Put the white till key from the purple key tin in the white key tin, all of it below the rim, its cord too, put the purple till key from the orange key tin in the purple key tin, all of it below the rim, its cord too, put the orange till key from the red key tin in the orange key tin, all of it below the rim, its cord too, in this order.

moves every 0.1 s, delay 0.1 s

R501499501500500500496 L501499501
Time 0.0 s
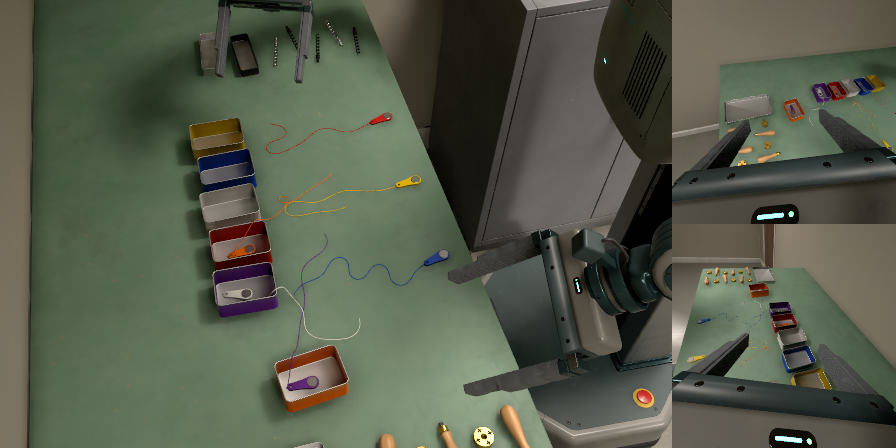C552 R464719498489557419401502514128e536714598 L535697361426567508494482598128e637707318

R501500497500502500500
R500503490500504500492
R499507480501508500500 L501499500
R498511470501512499489
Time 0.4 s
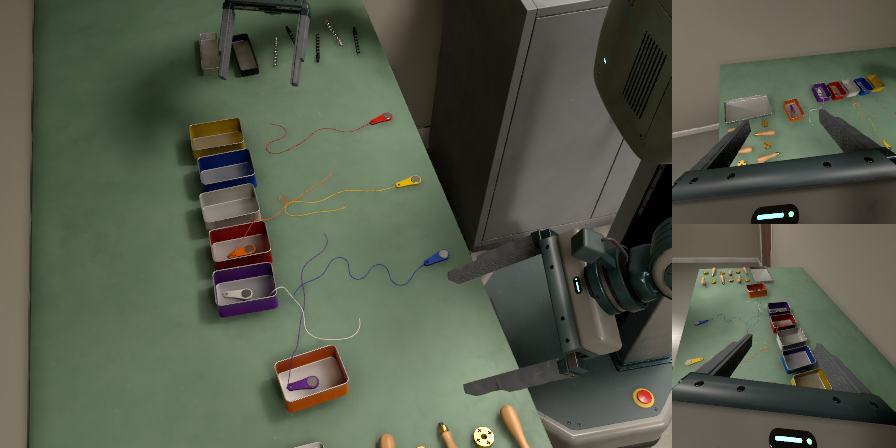C552 R464720496487557419402502517115e536714597 L535697361426567508494482598128e637707318

R498514461501516499500
R498516454501519499489
R498517451501521499500
R497517451502522499489
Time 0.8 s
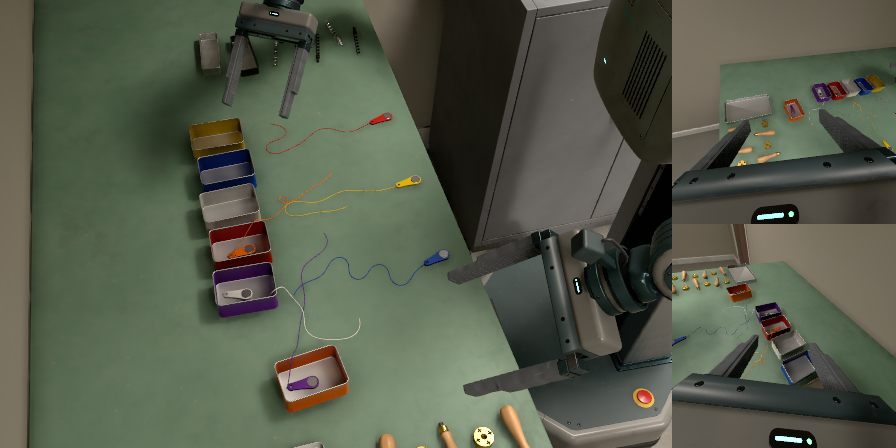C552 R462726480470560425408503539094e533719590 L535697361426567508494482598128e637707318

R497517452502522499500
R497517452502522499489
R497517453501522499500 L502499501
R497517454501522499490
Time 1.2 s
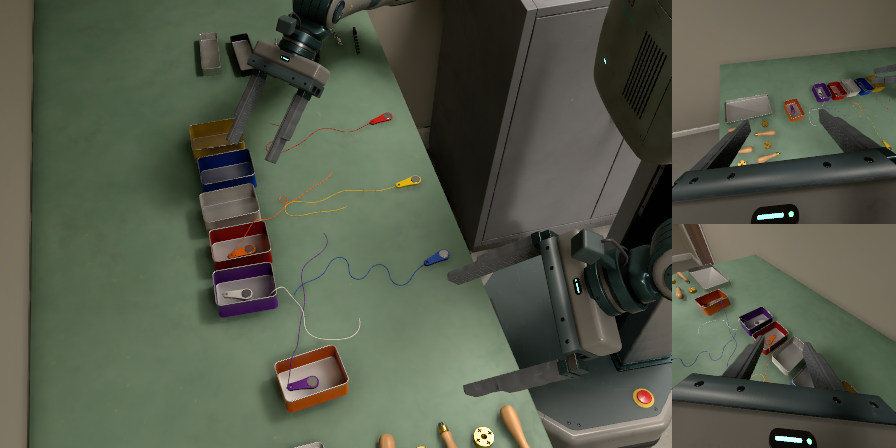C552 R461733462453562437422503562072e528725574 L535697361426567508494482598128e637707318

R498517454502522499500
R498518454502522499489
R498518454502522500500
R499518455502523499489
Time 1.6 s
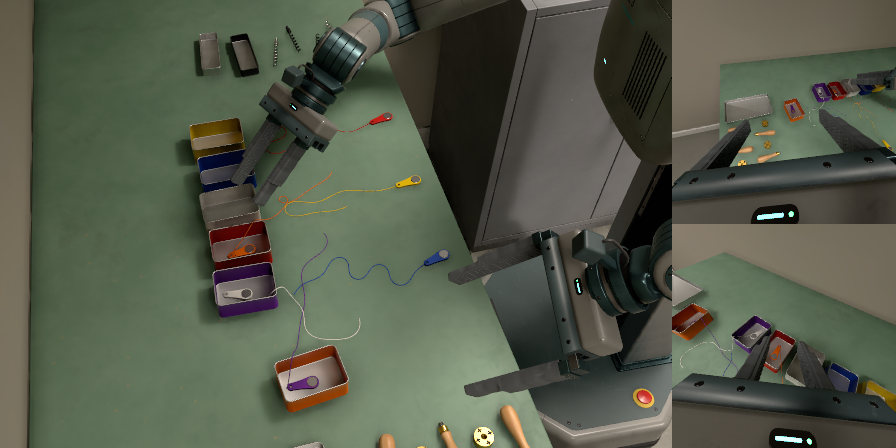C552 R460739448441564451438503579051e526730557 L535697361426567508494482598128e637707318

R499518455502523499500e495497429
R500518454502522499491e487476435
R499517456502521499500e483462441
R499516460502519499497e487461443
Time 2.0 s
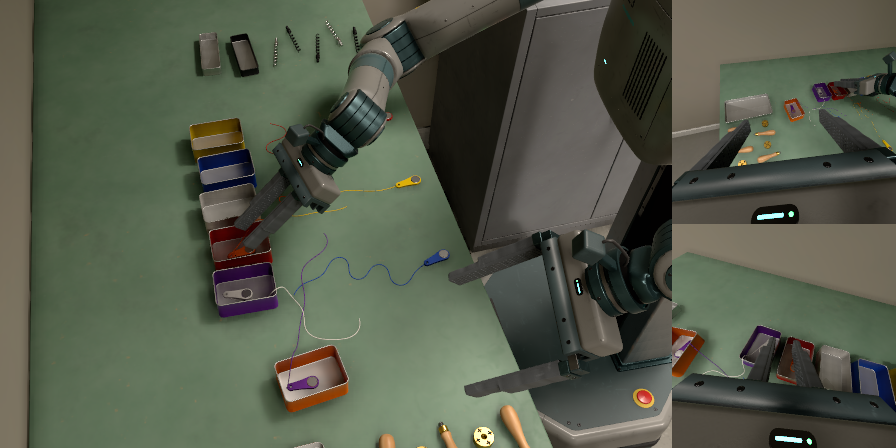C552 R460746429430566472465502594031e523727527 L535697360426567508494482598128e637706318

R500513469502515499500e493469450
R501508477501511500500e499480461
R501504487500507500500e501488475
Re501495487
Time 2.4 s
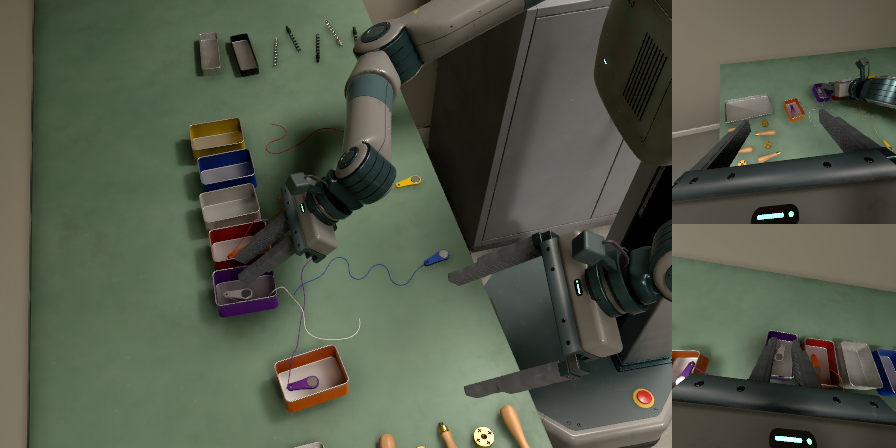C552 R459750419427567484479500598028e521719515 L535697360426567508494482598128e637706318

hold
hold
hold
hold
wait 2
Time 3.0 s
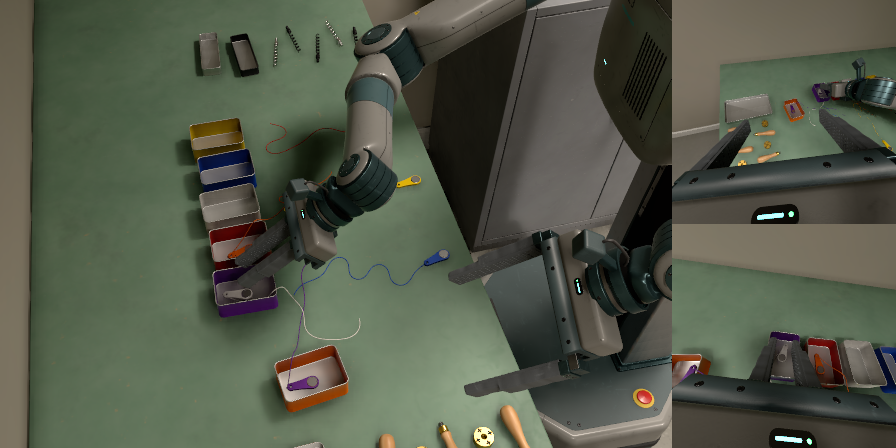C552 R459751418427567485481500598028e521718512 L535697361426567508494482598128e637706318

R501498503
hold
hold
hold
R501500501
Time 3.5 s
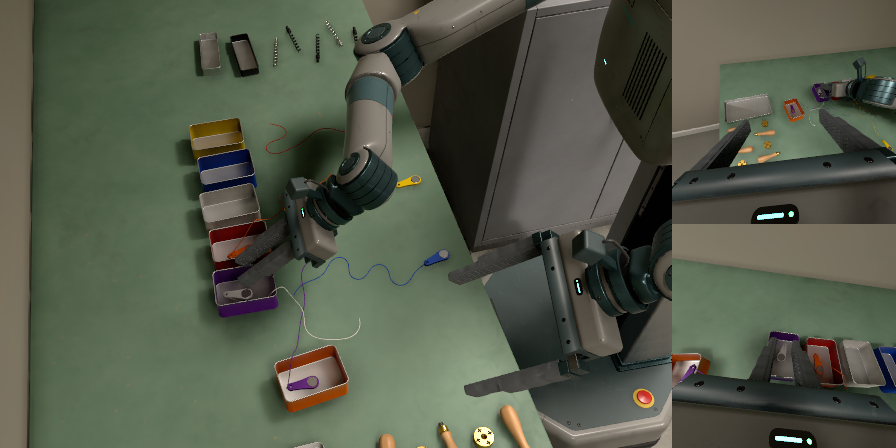C552 R459750419427567485481500598028e521718512 L535697361426567508494482598128e637706318

R499505500e498495499
R497512500e496491500
R495519501e496490501
R496524501500499500500e496491500
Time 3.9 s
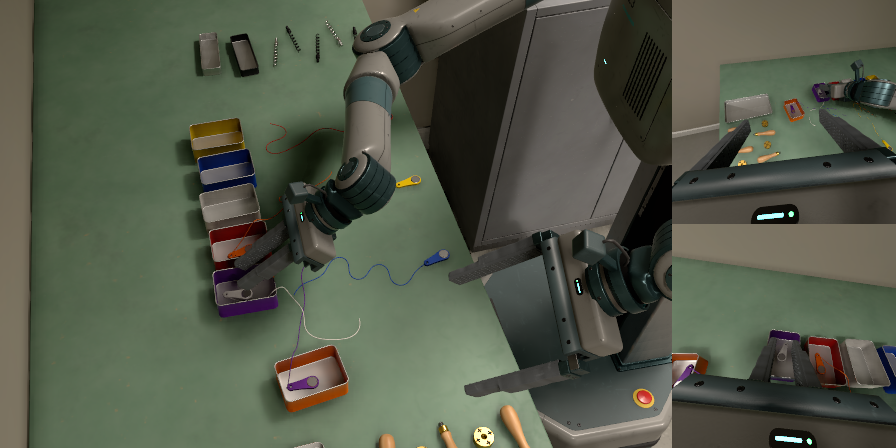C552 R458754419427567486481500598028e520716513 L535697361426567508494482598128e637706318

R498524502e496491500
R500522502e497493499
R500518501500500499500e498493497
R501515501e499496496
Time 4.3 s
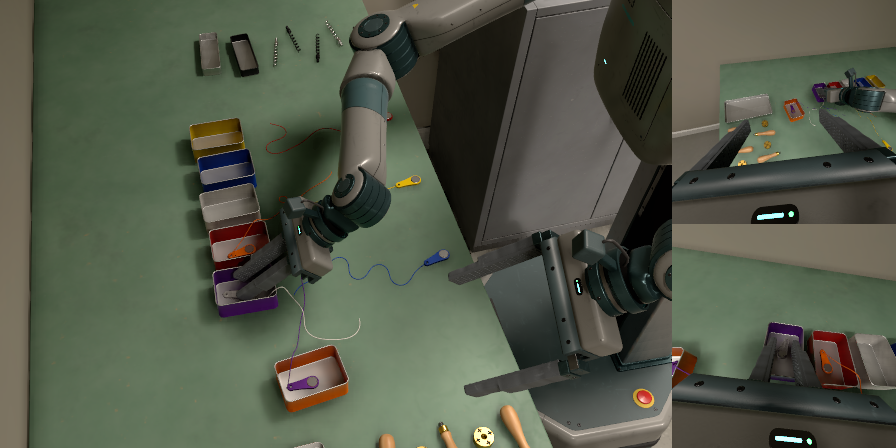C552 R458762419427567485480500598028e519713513 L535697361426567508494482598128e637706318

R501509501e500497497
hold
R501500501
R501500501500500500472
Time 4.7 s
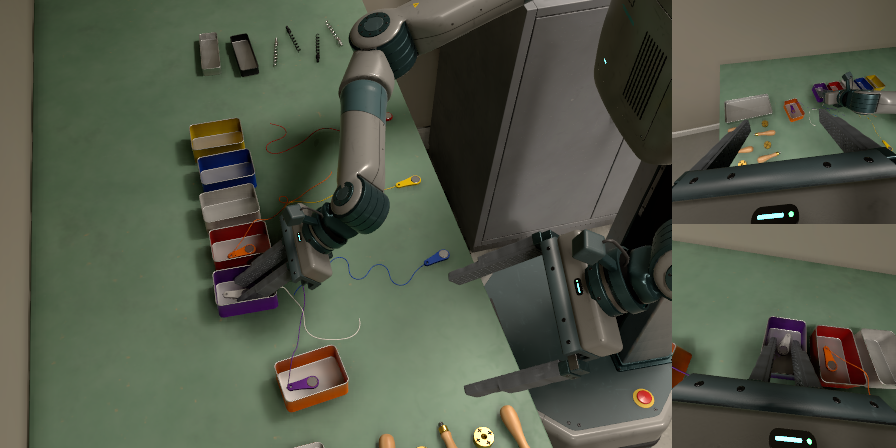C552 R458765419427567485480500598028e519712513 L535697361426567508494482598128e637706318

hold
hold
hold
R501499502500500499500
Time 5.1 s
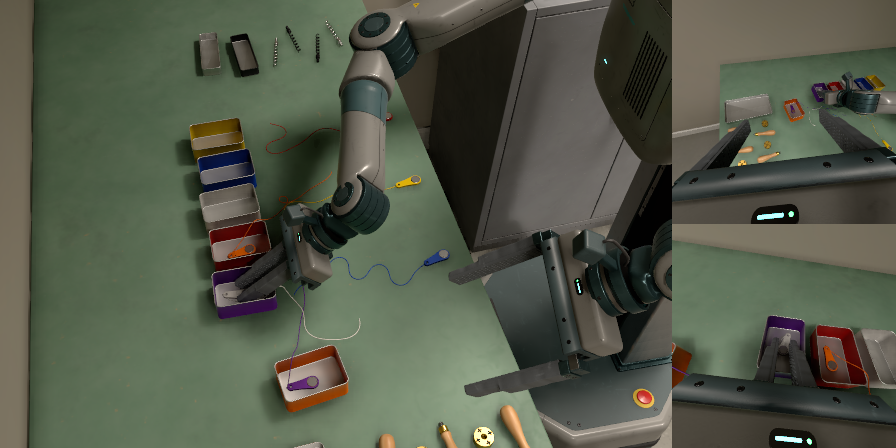C552 R458765419427567485480500598020e519712513 L535697361426567508494482598128e637707318

R500500502501500494500e496487495
R499500502503500487500e494477490
R499500501504500481500
R500500500504500479500
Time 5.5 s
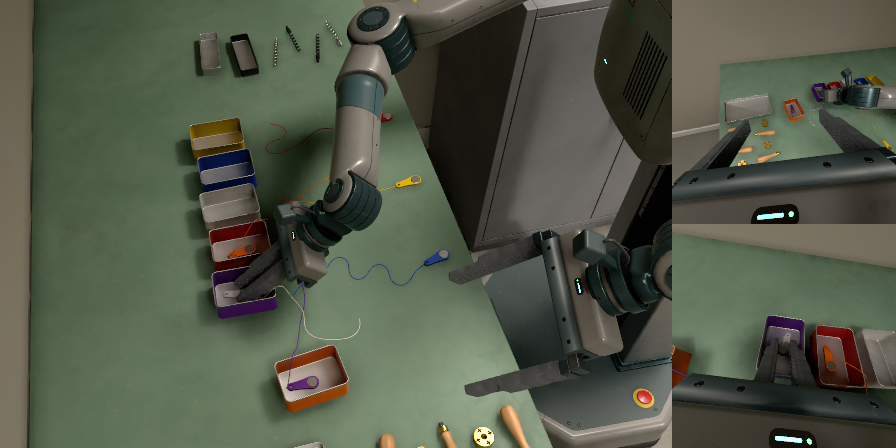C552 R457766419436576488480499598020e517706511 L535697361426567508494482598128e637707318

R500499500503500481500
R501497500502500486500
R501496501501500492500
hold
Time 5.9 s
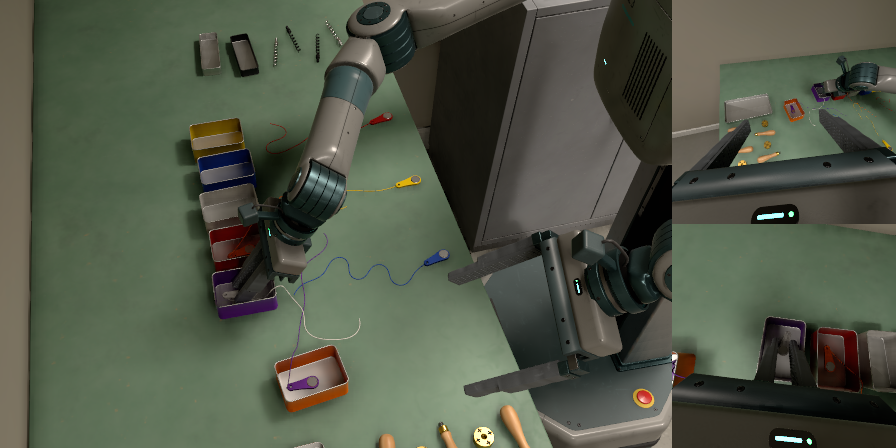C552 R457766419452587490480500598020e518702506 L535697360426567508494482598128e637706318

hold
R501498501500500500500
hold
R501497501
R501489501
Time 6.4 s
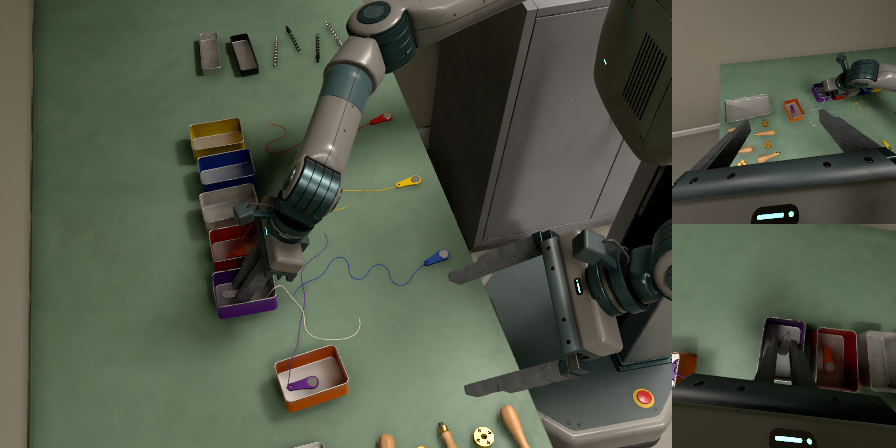C552 R457765419452587490480500598020e518702506 L535697361426567508494482598128e637706318

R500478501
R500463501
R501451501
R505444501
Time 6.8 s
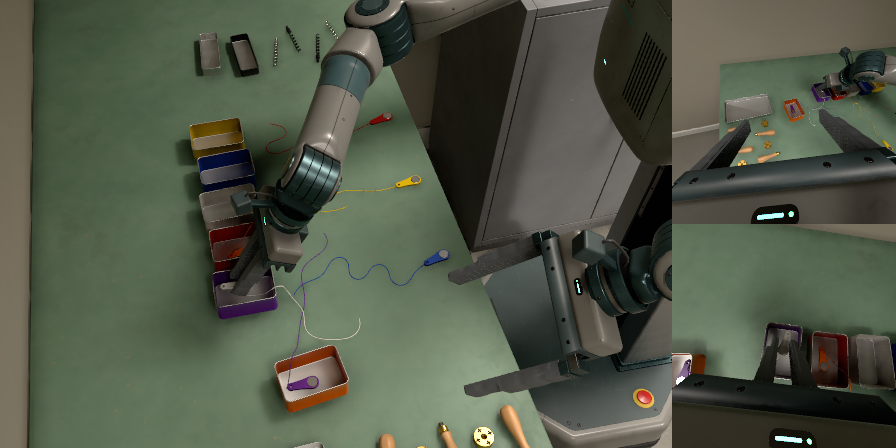C552 R457754419452587490480500598020e516696506 L535697361426567508494482598128e637706318

R509442500500500501500
R514442499500499503500
R519442499499499505500
R522442499499499505500
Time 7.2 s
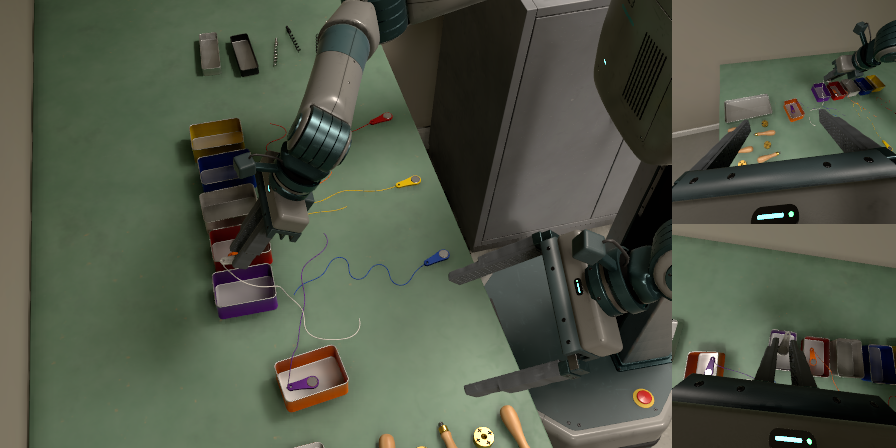C552 R460737418450586490479500598020e514688507 L535697361426567508494482598128e637707318

R523443499499500505500
R523443498499500505500
R522443498499499505500
R522443498499499505500
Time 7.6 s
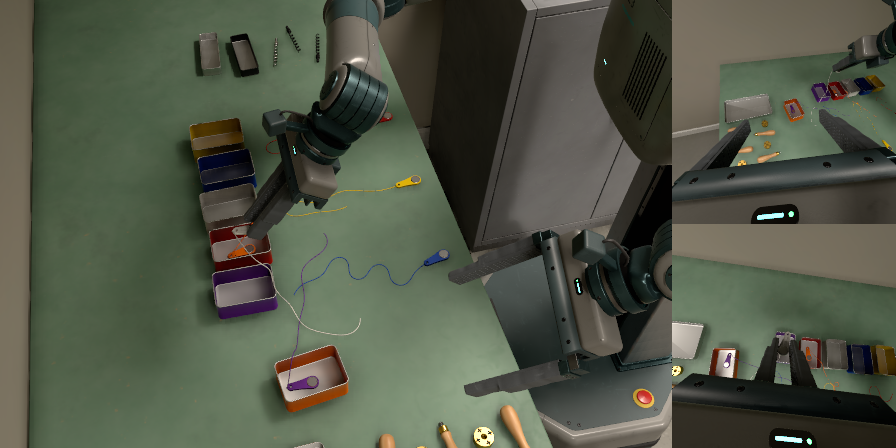C552 R469714417444582488479500598020e513675509 L535697361426567508494482598128e637707318

R522443498499499505500
R523445498499499506500
R522448498499499506500
R519455499499500505500
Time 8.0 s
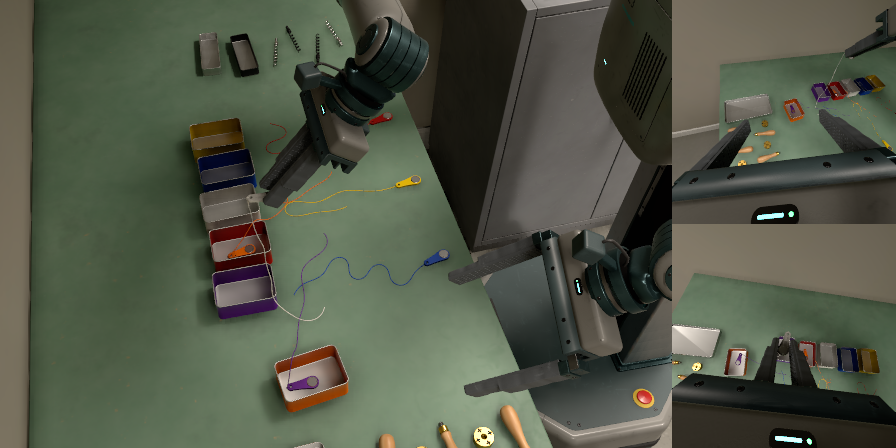C552 R476695416439578486477500597020e514664508 L535697361426567508494482598128e637706318

R515461500499500505500
R509471501499499505500
R504479501498499506500
R501485502498499505500
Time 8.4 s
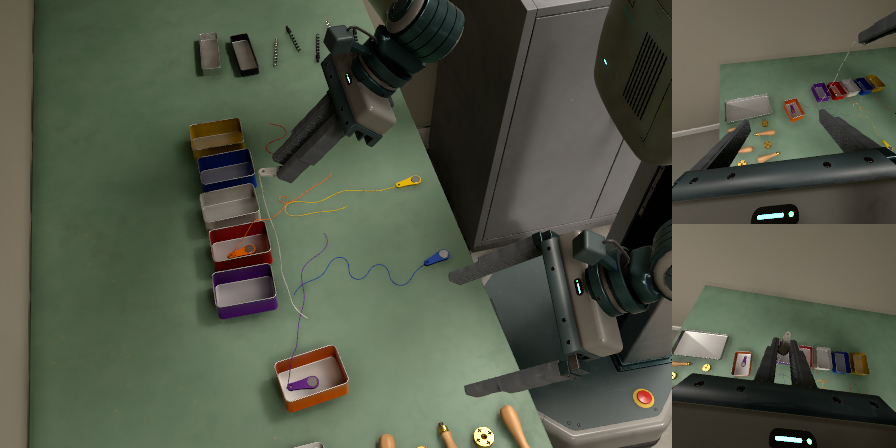C552 R480684416434573484477500597020e515658508 L535697361426567508494482598128e637706318

R500487503498499506500
R497482510499499506500
R492476520499499506500
R484471534499499505500
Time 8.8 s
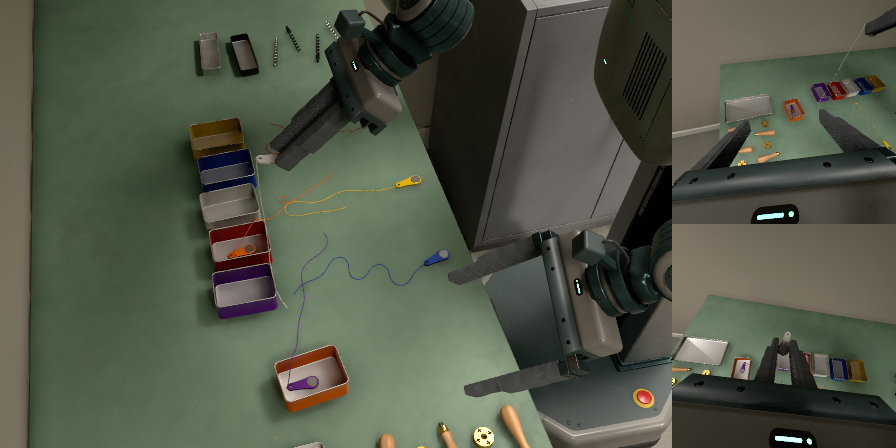C552 R479678418429568482475500597020e514655511 L535697360426567508494482598128e637706318

R478470546498499505500
R474475552498500505500
R474481554499500505500
R474490553499500505500
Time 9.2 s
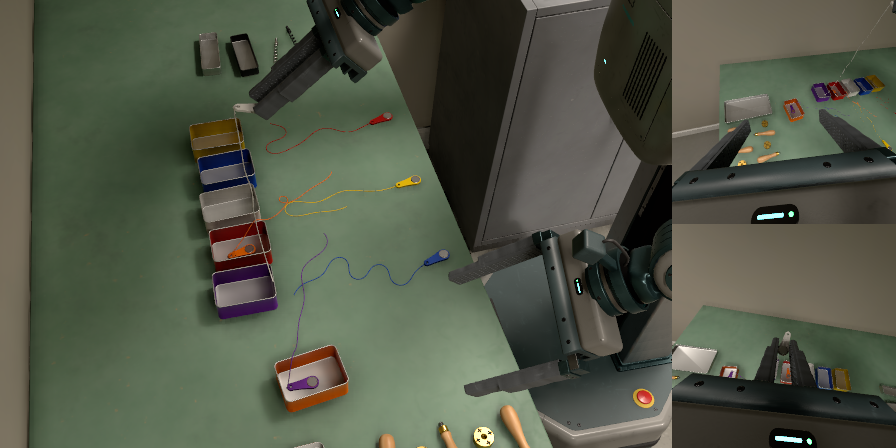C552 R471670432426564480475500597020e512653524 L535697361426567508494482598128e637706318

R474495552499499506500
R474499553499499506500
R475500552499499505500
R479501545499500504500
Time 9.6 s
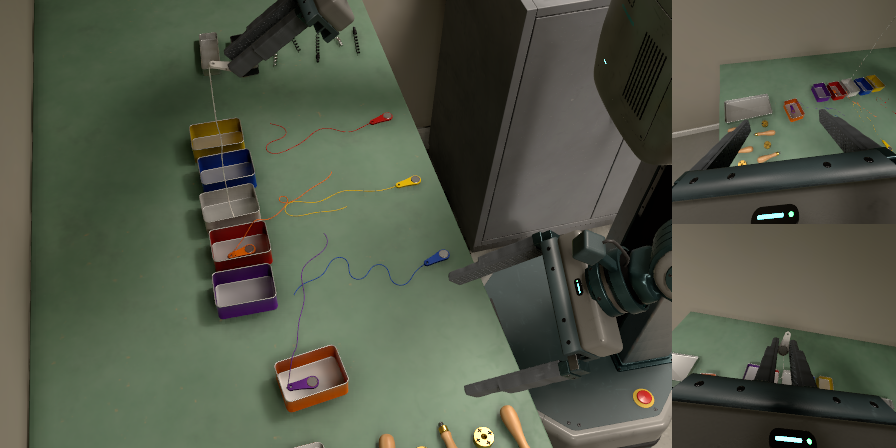C552 R460668453421558478473500596020e511657548 L535697361426567508494482598128e637707318

R484500534499500504500
R491499520
hold
R500499503
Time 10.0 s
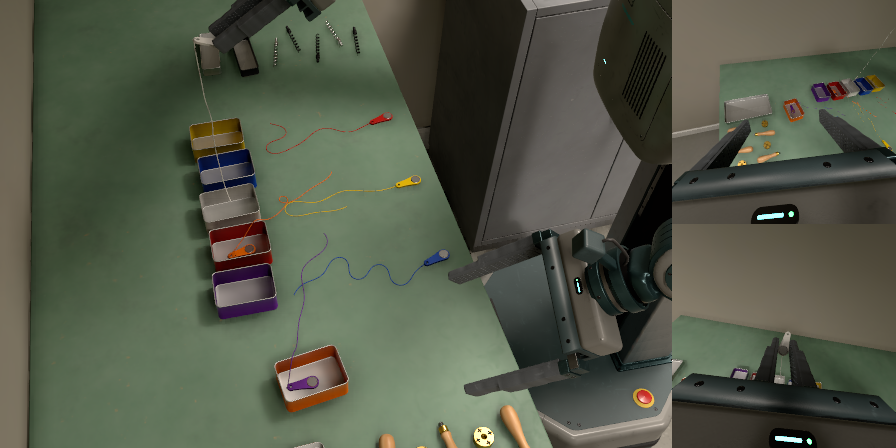C552 R456669461420555478473500596020e511659556 L535697361426567508494482598128e637707318

hold
hold
hold
hold
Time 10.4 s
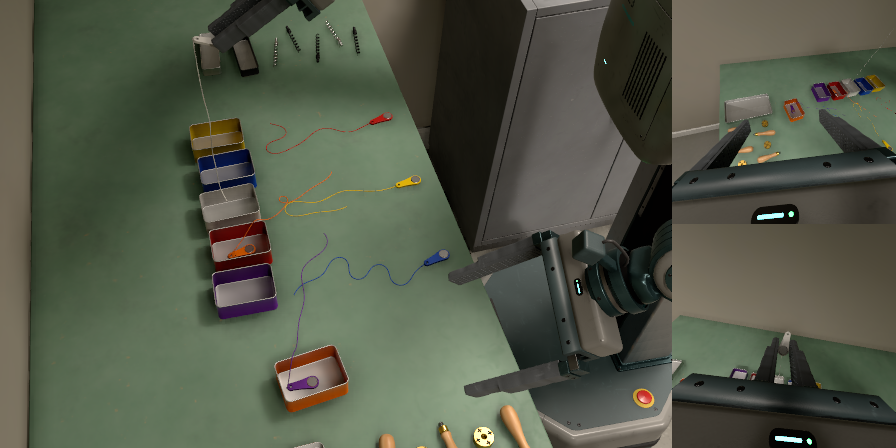C552 R456669462419555478473500596020e511659557 L535697361426567508494482598128e637707318

hold
hold
hold
hold
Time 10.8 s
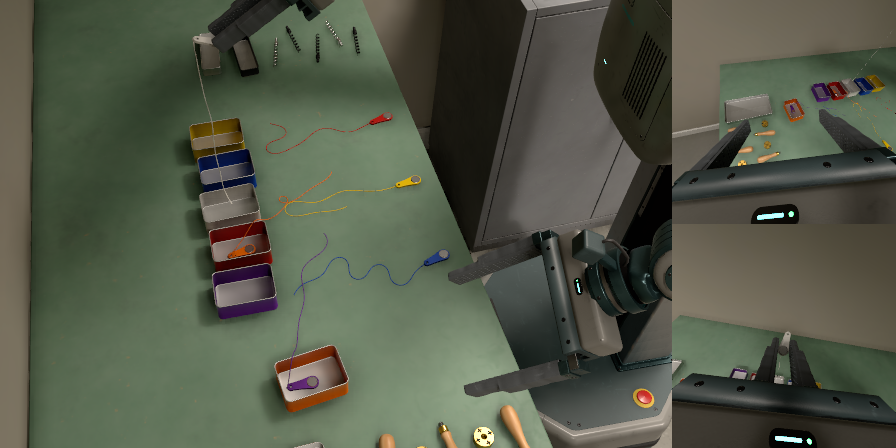C552 R456669462419555478473500596020e511660557 L535697361426567508494482598128e637707318

hold
hold
hold
hold
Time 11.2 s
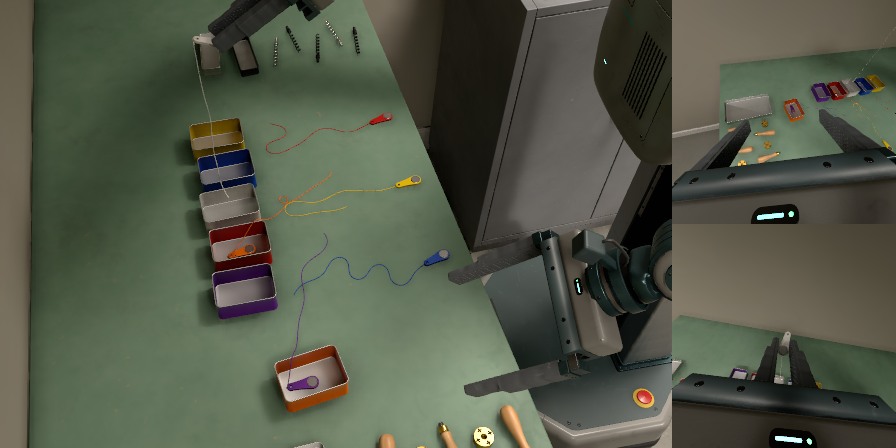C552 R456669462419555478473500596020e511659557 L535697361426567508494482598128e637707318

hold
hold
R501507501500500500509
R501517501500500499500e499509502
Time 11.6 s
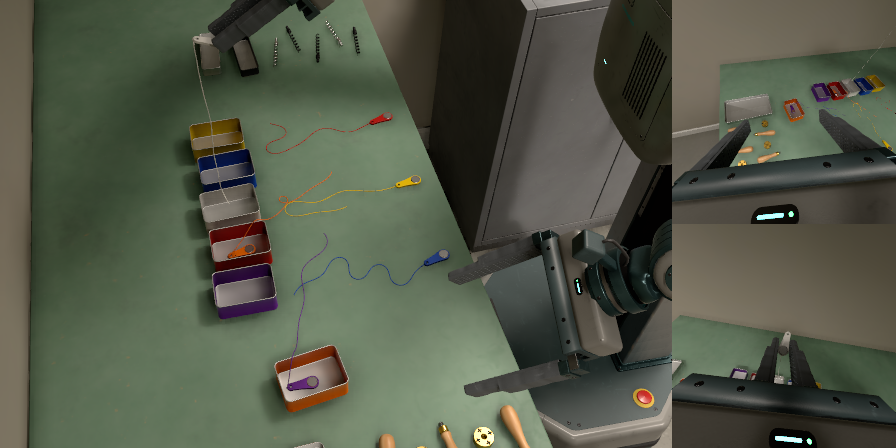C552 R456669461419555478473500596020e511660557 L535697361426567508494482598128e637707318

R501531502e499515505
R501542502500500498500e499522506
R501552502e498532504
R501557501501500497500e498536502
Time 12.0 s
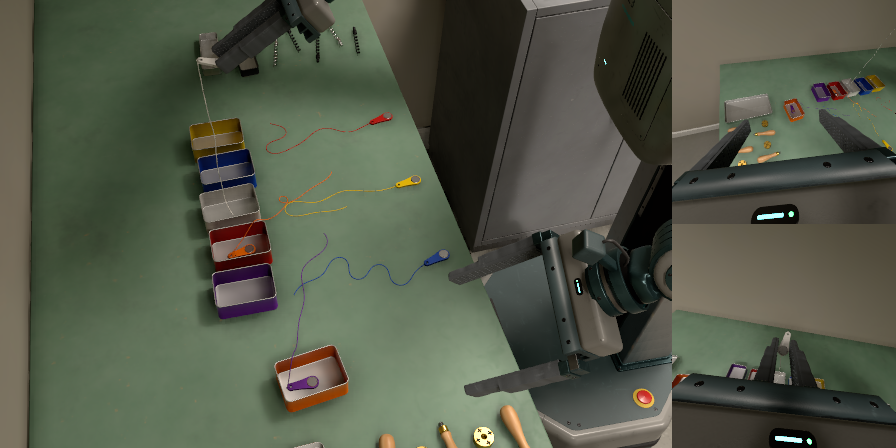C552 R456680462420556478473500596020e511664558 L535697361426567508494482598128e637707318

R502559501501500497500e499534502
R502560502501500497500
R502560502
R502559501500499497500
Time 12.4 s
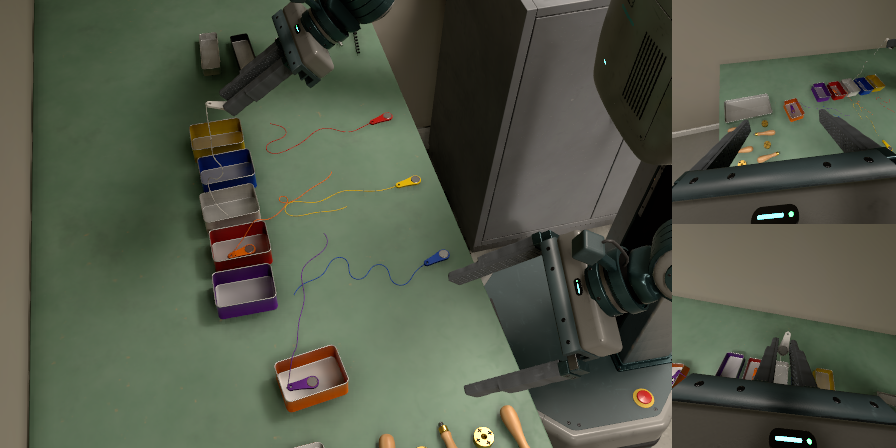C552 R456704462422559479473500596020e511679560 L535697361426567508494482598128e637707318

R501559502
R500559502500500497500e504532500
R498558502501500497500
R495556501501500497500
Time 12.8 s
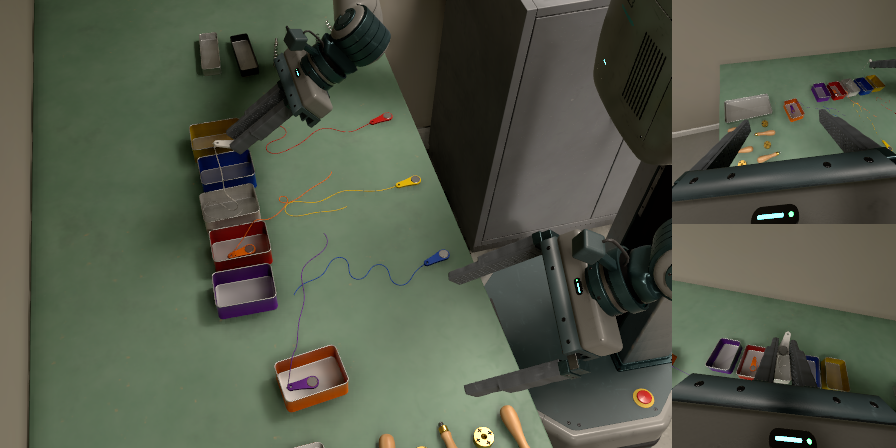C552 R456726462425562479473500596020e512691561 L535697361426567508494482598128e637707318

R492555501501500497500 L501499501
R490554502501500497500
R489552502501500497500e505524496
R490549502500500497500e505521496
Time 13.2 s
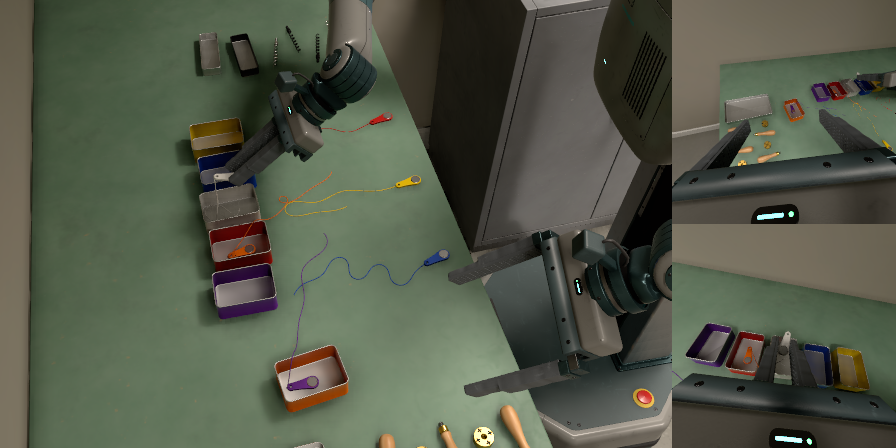C552 R452745462427566480473499596020e514701560 L535697361426567508494482598128e637707318

R493543501
R496538500
R496532499
R494526499
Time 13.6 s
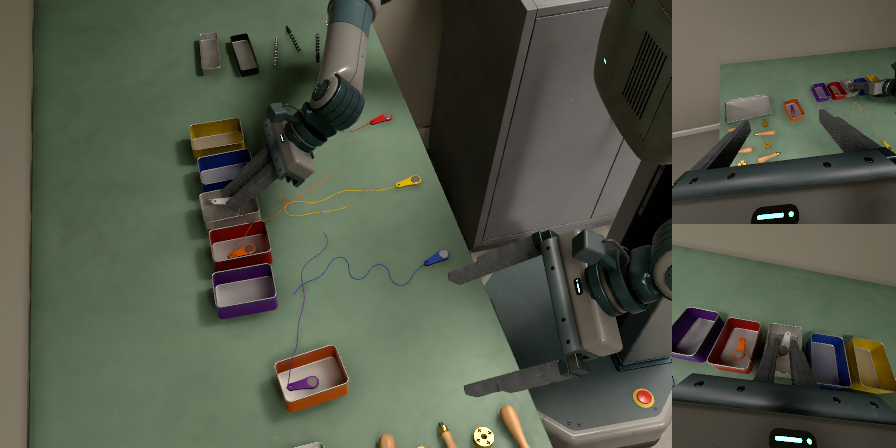C552 R450759462428567480473500596020e516707559 L535697361426567508494482598128e637707318

R494519500
R496511500
R500505501
R501502501
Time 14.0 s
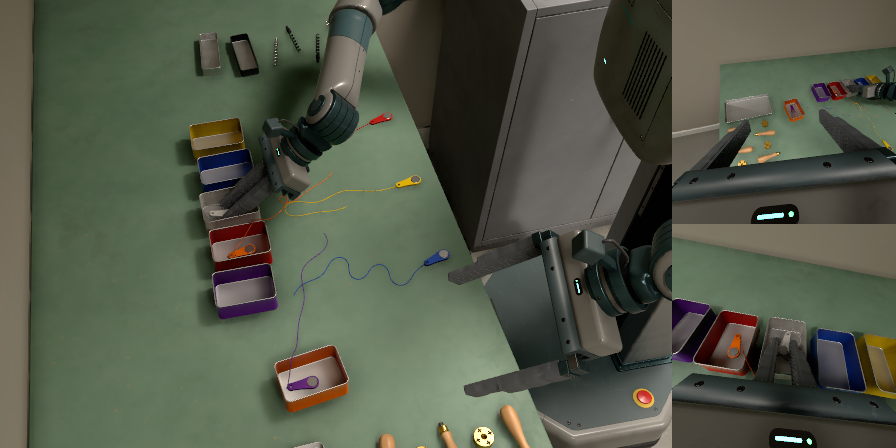C552 R448765461428567480473500596020e517711557 L535697361426567508494482598128e637707318

hold
hold
hold
hold
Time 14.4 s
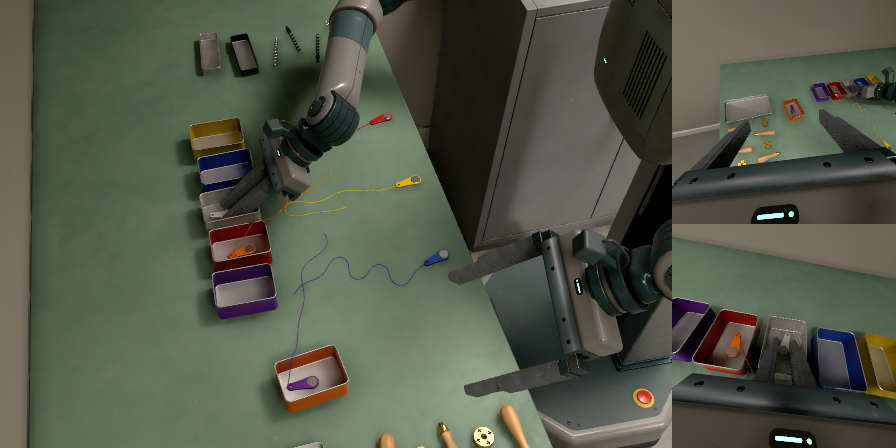C552 R448765461428567480473500596020e517711557 L535697361426567508494482598128e637707318

hold
hold
R501500501500500499510 L496505503499499500495
R501499501500500499507 L490512505499498500481
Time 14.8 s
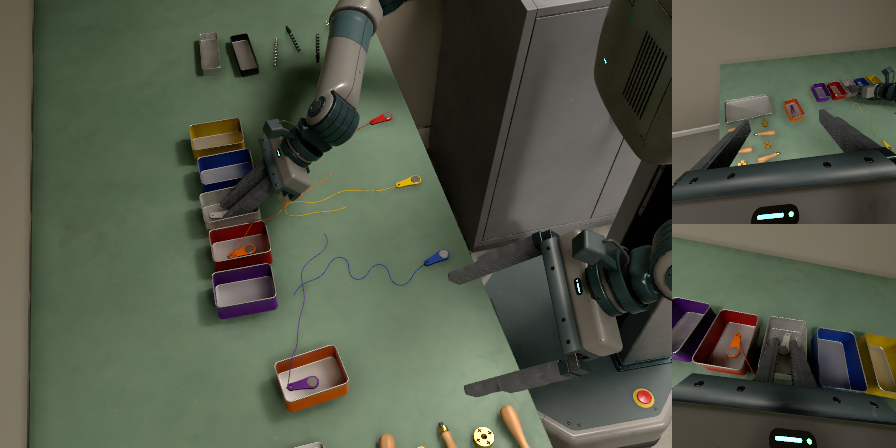C552 R448765461428567480473500596020e517711557 L535697361426567508494482598128e637707318

R501493501 L480522509498497500500
R500485501 L472531512497495500485
R500471501e494483501 L465540515496494500500e463523511
R501461503e493477504 L462545518495494500484e454537518
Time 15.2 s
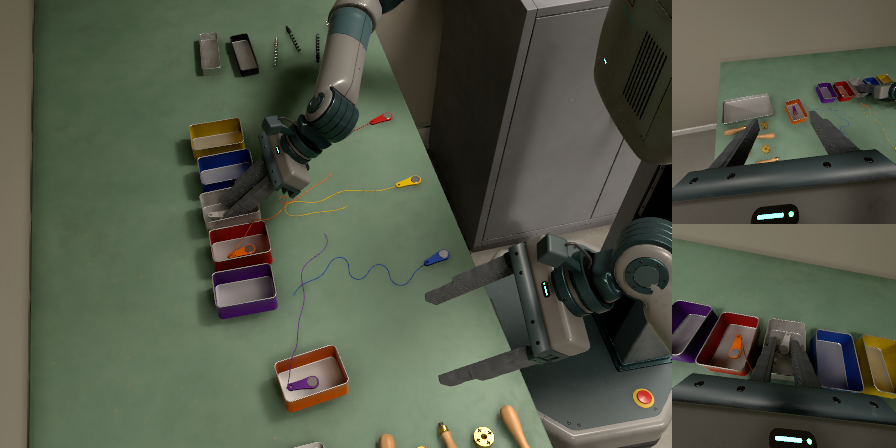C552 R448763461429567480473500596027e517710557 L527706363426567502489485598094e633707318

R505453511500497501500e495473516 L459547519495493500500
R509453521500495501500e499472530 L459547519495493500484
R514457534499492502500 L459547519495493500500
R518465543499490502540 L459547519495493500484
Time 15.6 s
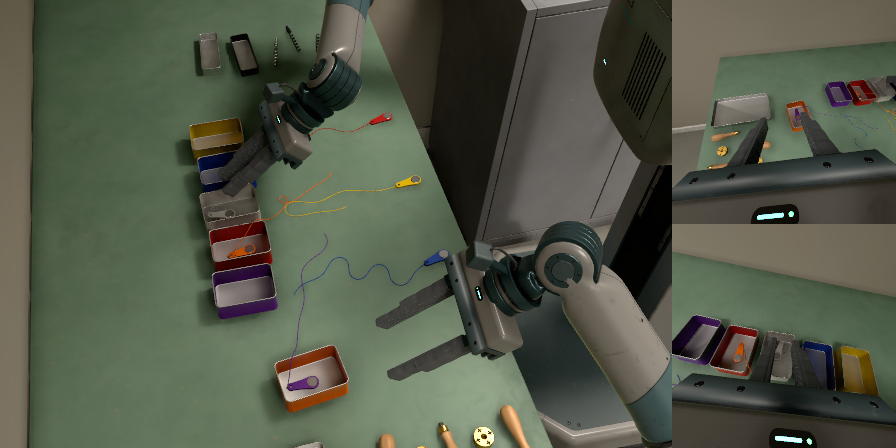C552 R450745467429566476468500595027e516699567 L511725370427568491480491598062e614724328

R521470548499488502540 L459548519495493500500
R522472550499488502540 L459547518495493500487
R522472550499488502539 L461544516495493500500
R522473549499488502540e533478562 L466540515496493500495
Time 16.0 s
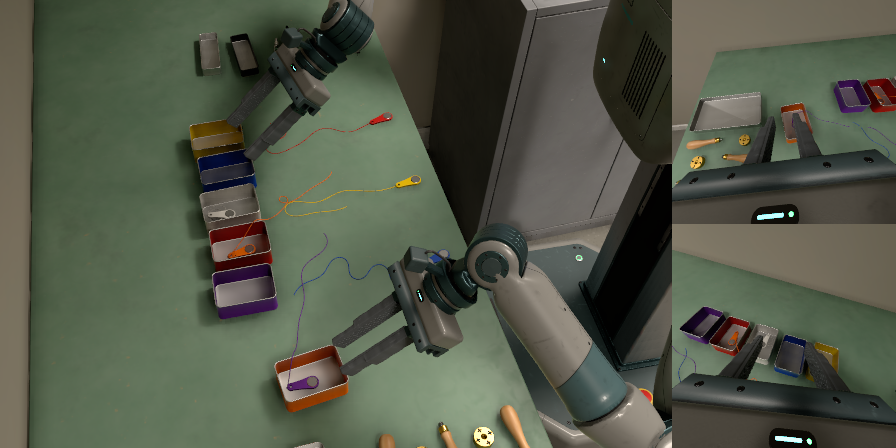C552 R457735484431564465455500589106e524693590 L496742375429568482472497596033e601737341

R520475544499489501516 L474531512497495500500
R518477538499490501511 L483521508497497500500
R514483529499492501500 L491511504
R510488520
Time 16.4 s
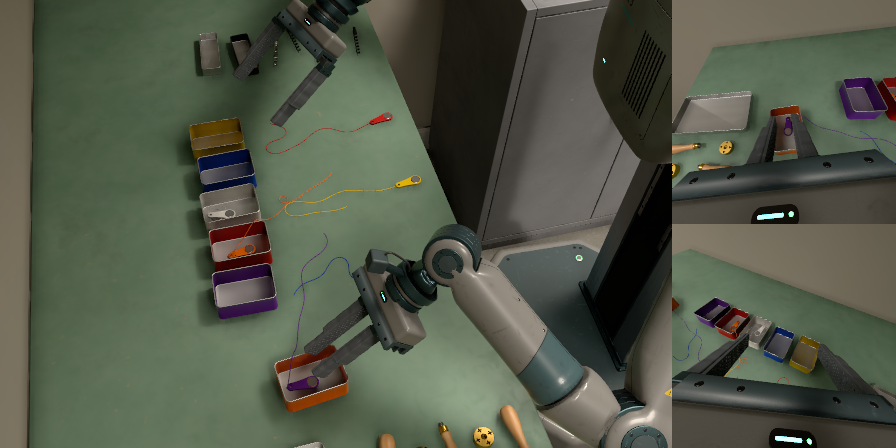C552 R463728497434562457445500584128e533688605 L488750379430567476468500595028e597742348

R505493511500497500500 L499500500500499501500
hold
L501500499
hold
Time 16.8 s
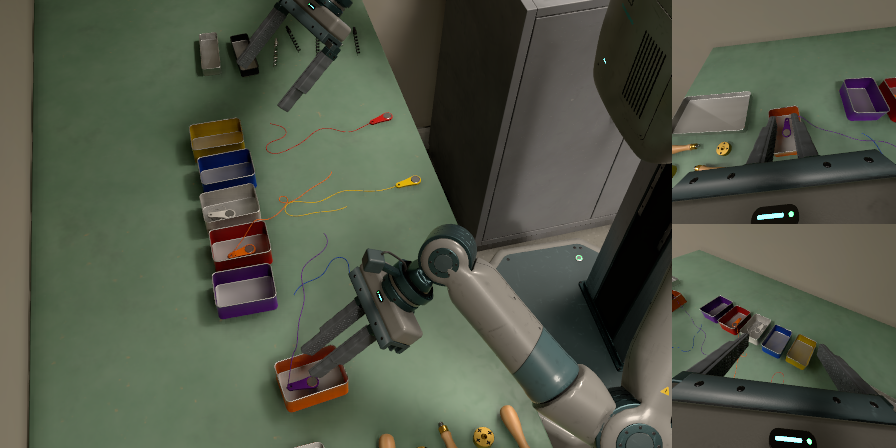C552 R464726501436562455442500582128e538685611 L488751379430567475467500594028e596743349

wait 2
L501499500
R501500499 L501498500
L502498500
hold
R502499499
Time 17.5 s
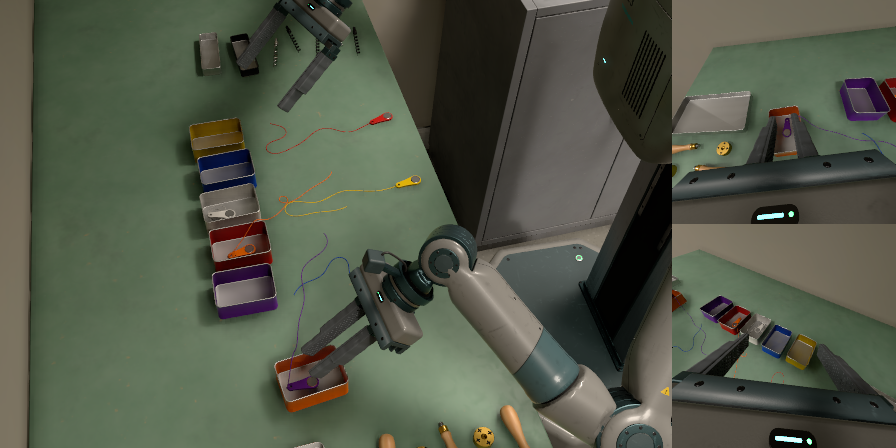C552 R464726501436562455442500582128e538685611 L488751379430567475467500594028e596743349

hold
hold
R501499500
L500502499
L498508499500499500500e499497497
